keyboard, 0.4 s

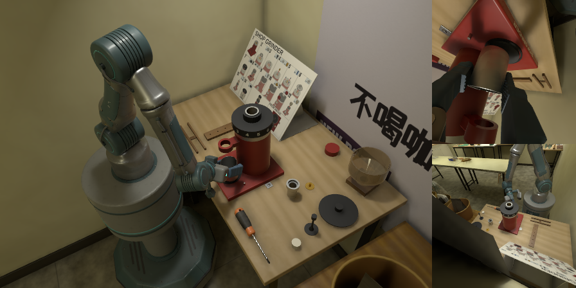R -69 889 736, 29 65 71, -93 0 37, 58. Base. Camera 980, -7 73 68, 100 10 0

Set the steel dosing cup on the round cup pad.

> a4 f4 w16 q2 x6
